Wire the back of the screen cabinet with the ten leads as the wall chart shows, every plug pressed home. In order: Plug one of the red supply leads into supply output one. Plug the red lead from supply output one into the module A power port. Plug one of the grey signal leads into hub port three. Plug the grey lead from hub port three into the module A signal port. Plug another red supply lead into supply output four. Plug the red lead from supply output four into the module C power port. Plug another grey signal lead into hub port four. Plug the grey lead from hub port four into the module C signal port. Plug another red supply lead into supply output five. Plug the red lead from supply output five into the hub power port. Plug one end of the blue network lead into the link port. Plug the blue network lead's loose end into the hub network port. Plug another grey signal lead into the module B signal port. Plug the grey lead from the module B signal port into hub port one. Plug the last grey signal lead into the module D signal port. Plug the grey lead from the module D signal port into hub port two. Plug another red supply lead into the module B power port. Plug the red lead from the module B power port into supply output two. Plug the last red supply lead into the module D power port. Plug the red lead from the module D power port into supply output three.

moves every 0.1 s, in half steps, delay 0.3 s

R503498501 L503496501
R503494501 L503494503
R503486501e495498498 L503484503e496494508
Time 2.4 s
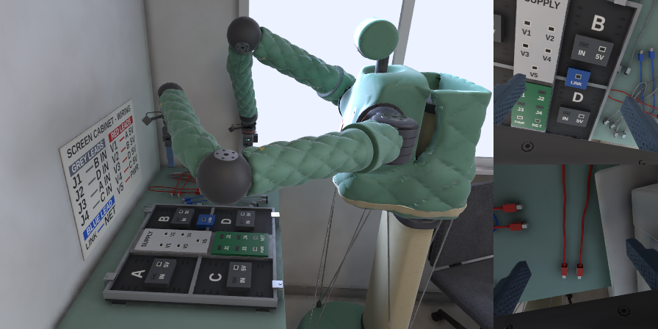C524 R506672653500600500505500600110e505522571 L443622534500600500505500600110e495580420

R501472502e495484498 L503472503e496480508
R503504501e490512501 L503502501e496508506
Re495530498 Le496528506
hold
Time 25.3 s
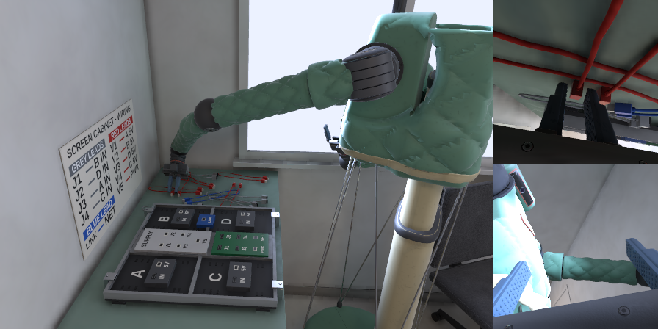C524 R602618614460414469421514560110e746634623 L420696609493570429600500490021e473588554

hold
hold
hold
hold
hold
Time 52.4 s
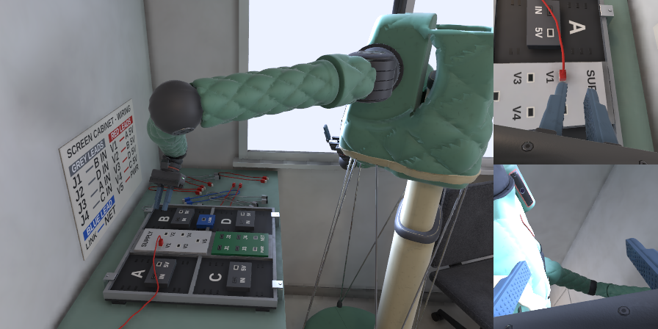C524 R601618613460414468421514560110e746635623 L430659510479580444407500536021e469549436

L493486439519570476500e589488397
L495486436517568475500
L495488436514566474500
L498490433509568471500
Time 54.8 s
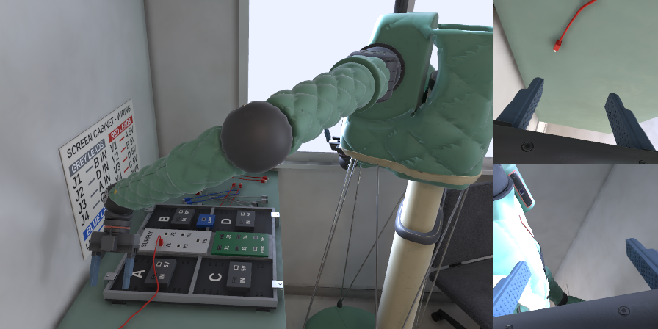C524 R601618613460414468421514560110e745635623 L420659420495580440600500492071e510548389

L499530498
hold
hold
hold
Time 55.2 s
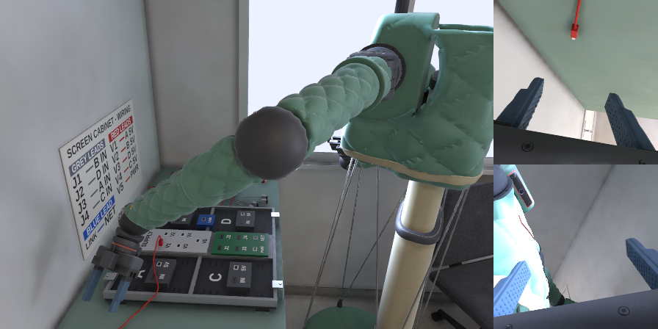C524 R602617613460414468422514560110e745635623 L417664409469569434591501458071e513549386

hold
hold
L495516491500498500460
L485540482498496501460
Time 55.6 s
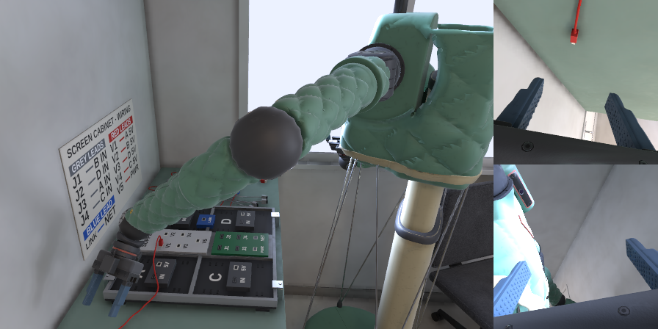C524 R601618613460414469421515560110e745635623 L416666409469569434591501458071e513549387

L472566469496494501460
L465580461496494501468e437532551
L467580461494494502500e447542548
L475572464494496502500e453546546
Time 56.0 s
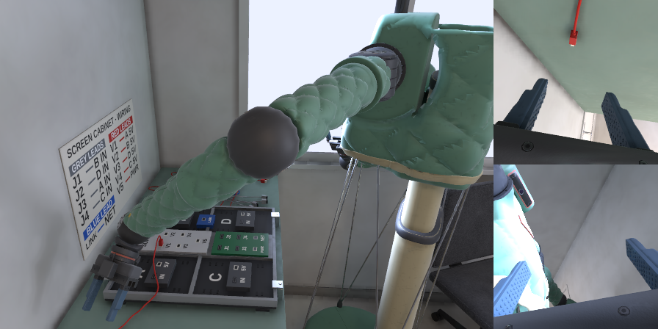C524 R602618613460414468422514560110e745635623 L415670407470568434591501459053e510550389

L485552476496498501500e468536535
L495538485e474526528
L499532492
L499528496
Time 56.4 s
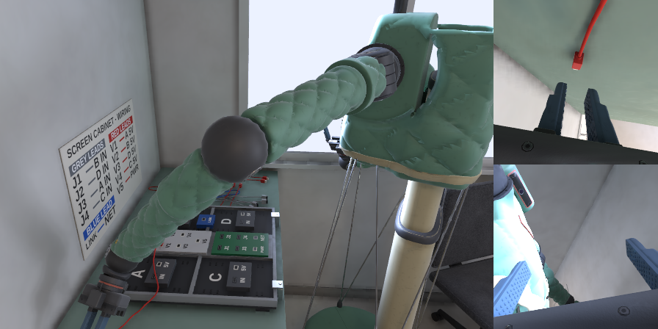C524 R601618613460414468422515560110e745635623 L408687399472566430593500463021e499557399

L501516497
hold
L503496501
hold
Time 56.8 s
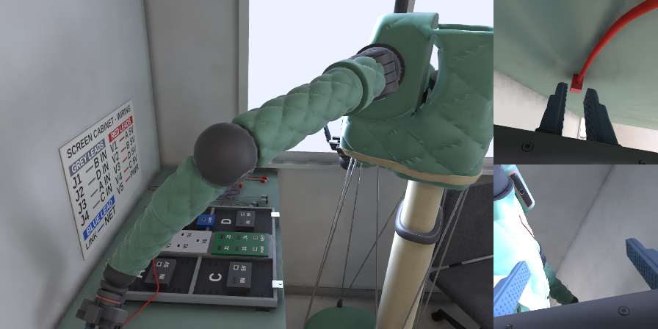C524 R601618613460414468421514560110e745635623 L407695396472565429593500463021e495561403

hold
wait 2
L501496502
hold
hold
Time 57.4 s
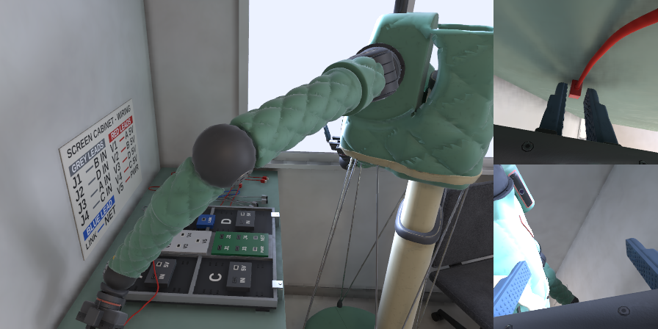C524 R601618613460414468421514560110e745635623 L407696396472565429593500463021e495562403

hold
L503494501498500501479
hold
hold
hold
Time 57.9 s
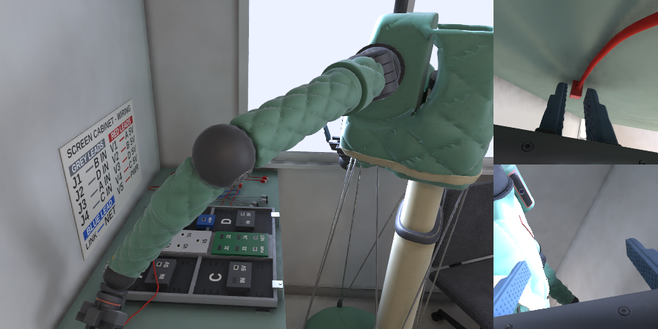C524 R601618613460414468421514560110e745635623 L406696396472565429593500463021e494562403

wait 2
L503474501
L504448505
L507418514
L510404524501496504500
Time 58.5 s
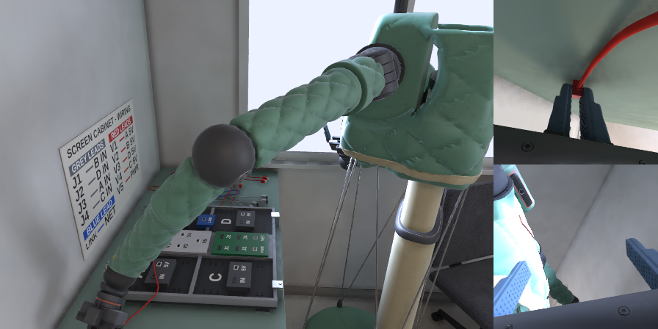C524 R601618613460414468421514560110e745635623 L406696396472565429593500463011e494562404

L514410533508486512500
L516426541515472524500
L518446547521460535500
L519462548525452542500
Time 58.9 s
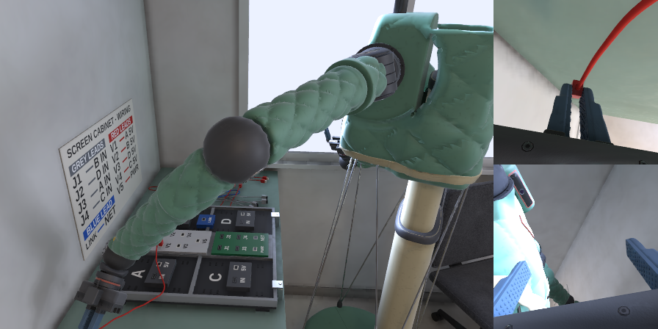C524 R601618613460414468421514560110e745635623 L407680400472565429594502465011e501556397

L519468548527448546500
L519468548525446546500
L521468548525446546500
L522468550524446545500
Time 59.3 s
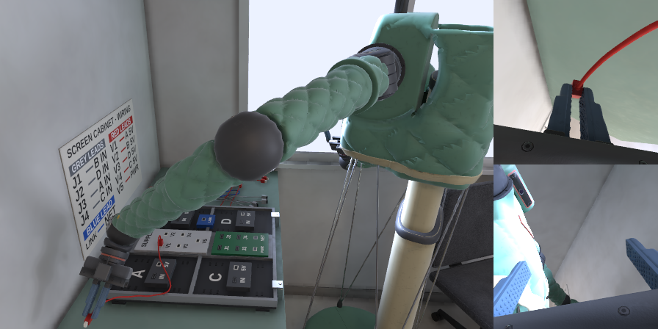C524 R601618613460414469421514560110e745635623 L411670409475569432595530495011e506553392

L522468550524444545500
L522468550523444543500
L522468552521442543500
L522472552521442541500e492490503
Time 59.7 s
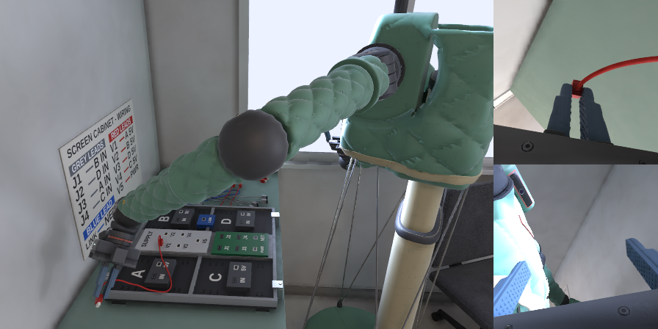C524 R601618613460414468421514560110e745635623 L414664419477573435575556536011e507552391

L521474554521442541500
L522474558521440541500
L525480559518440540500
L526482563516438541500
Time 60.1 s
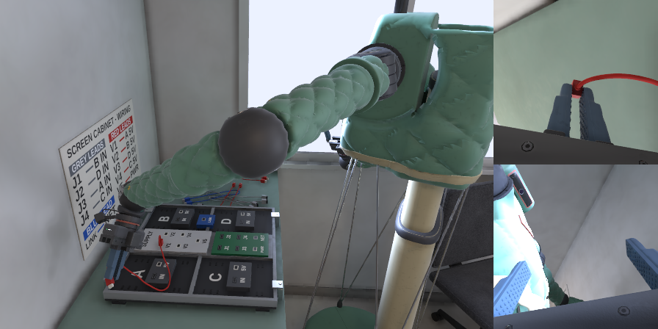C524 R601618613460414469421514560110e745635623 L418659430480576438534564569011e507551391

L526488563514438540500
L526492563512438540500
L527496565510436541500
L528498569510436541500
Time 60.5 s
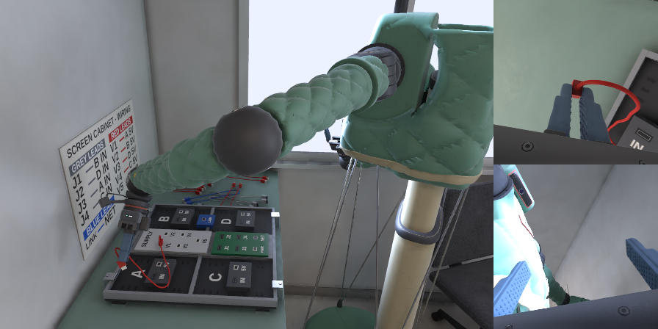C524 R601618613460414469421514560110e745635623 L423655442484578440483558580011e505551393

L529502566507436540500
L529504564505438539500e462514537
L529506564503438539500e458512542
L527508567501438540500e458518544
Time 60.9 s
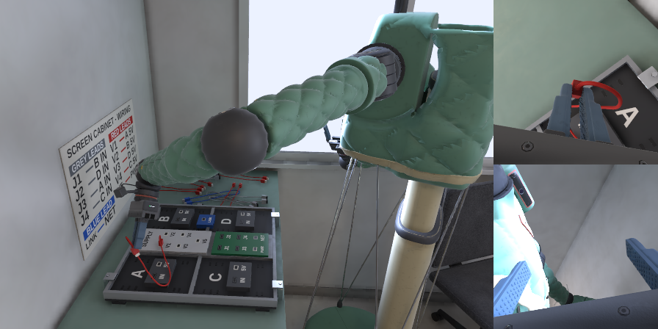C524 R601618613460414469421514560110e745635623 L428656455488579440435540565011e500553397

L526508563499440540500e461526545
L526512557499444539500e466526542
L520526540497460528500e471526538
L513542525499478515500e476528534
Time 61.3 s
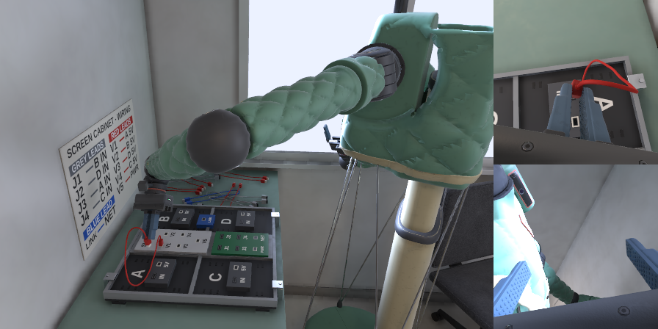C524 R601617613460414469421514560110e745635623 L433658469494577437406517530011e492556405

L508558510500492506500e482528527
L503564503e484528527
L502560499e485522524
L503552501500500500500
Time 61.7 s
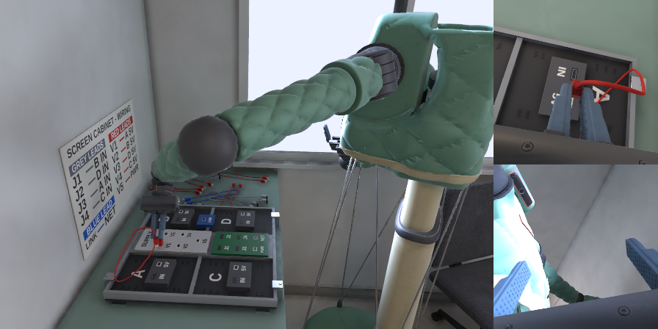C524 R601618613460414469421514560110e745635623 L436663476497575434400501506011e486561412

L503530501
hold
hold
hold
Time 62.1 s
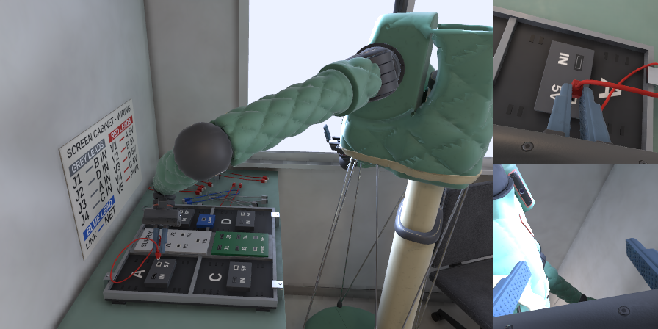C524 R601618613460414469422514560110e745635623 L436677476497575434400500505011e483566417

L503508501521502499500
L503520501538502499500
L503520497532502500500
L502512499
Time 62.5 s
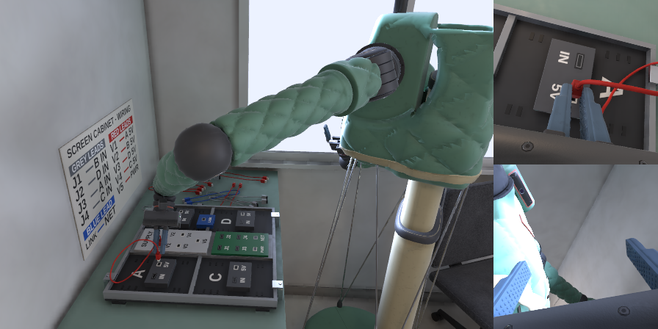C524 R601618613460414468421514560110e745635623 L436678476497576435400500505011e483566417

L501504497502500499500
L502502493496500499500
L502502493485500501500
L502504499475500502500
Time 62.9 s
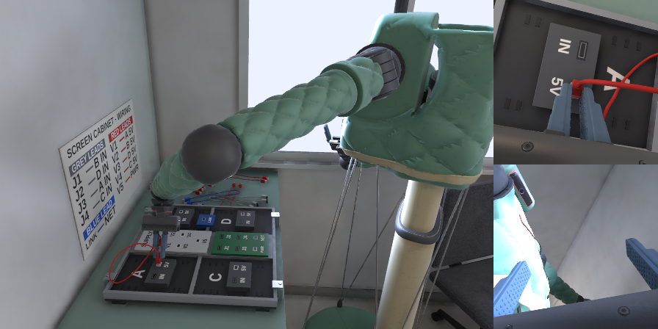C524 R602617613460414468422514560110e746635623 L436682476496586450400500507011e488565411

L503506503473498503500
L506508506479500501500
L506510506490500501500
L504510505
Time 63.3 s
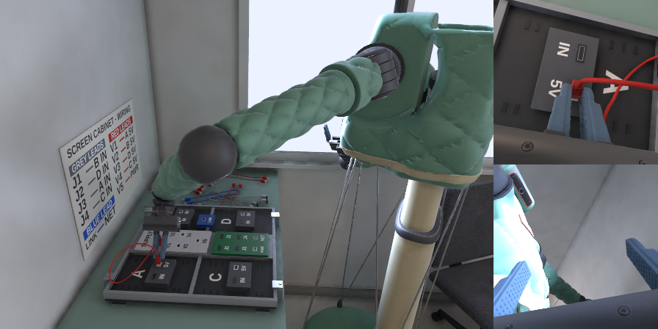C524 R601618613460414469422514560110e745635623 L436682476496580440400500506011e485567415

L503510501
L502508499506500498500
L503506497
hold
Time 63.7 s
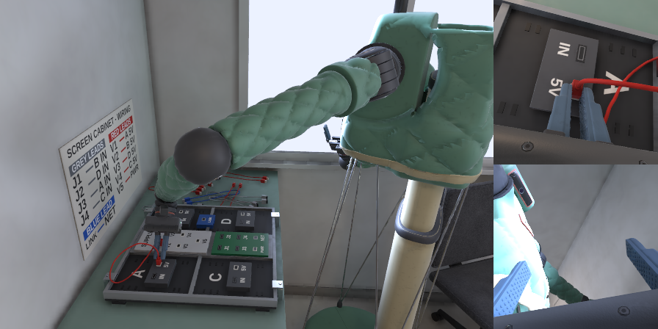C524 R601618613460414468421514560110e745635623 L436683476495575434400499506011e482570419

L504508499
L504506501
L504504501
L504500501
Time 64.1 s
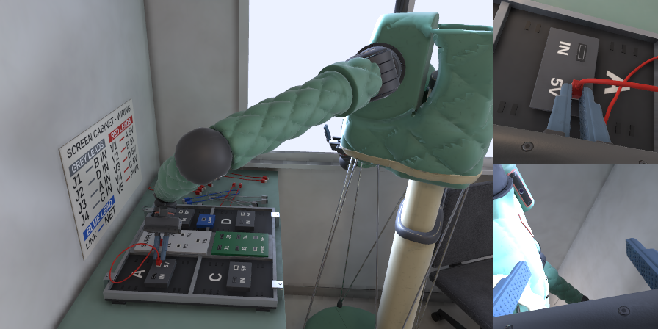C524 R602618613460414469421514560110e745635623 L436684476496576435400500506011e482570419

hold
hold
L504500501502500499510
hold
